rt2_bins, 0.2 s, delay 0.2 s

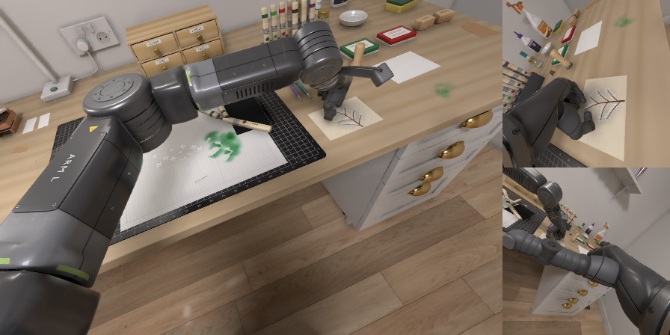R 513 -185 135, 38 23 -90, 78 44 44, 96, tips 122 1 31, 22 110 122, 4 153 102, -18 146 97, -39 125 83. L 709 81 -2, 2 -1 -100, -99 17 -2, 9, tips 17 -30 106, 18 -65 108, 6 -43 74, -10 -40 66, -21 -39 60. Camera 236 36 389, 51 35 -79, 40 -91 -14

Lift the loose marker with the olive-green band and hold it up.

0 128 128 128 128 128 128 0 128 128 128 128 128 128 128 128 128 128 128 128 128 128 128 128 128 138 128 128 128 229 128 128 128 128 128 128 128 128 128 128 128 128 128 128 128
